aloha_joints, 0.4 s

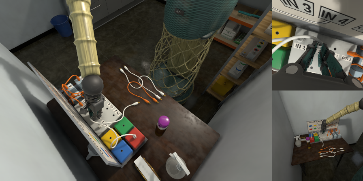R joints 111 9 39 80 108 44 -114, 913 -15 118, 28 -3 -96, -9 -100 1, 15. Torso joints 660. Base. Camera 951 336 801, -36 -35 -86, -65 76 -4
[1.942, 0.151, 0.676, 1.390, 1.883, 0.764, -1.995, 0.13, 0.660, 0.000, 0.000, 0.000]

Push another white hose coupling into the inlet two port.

[1.875, 0.171, 0.759, 1.277, 2.032, 0.917, -2.181, 0.00, 0.661, 0.000, 0.000, 0.000]
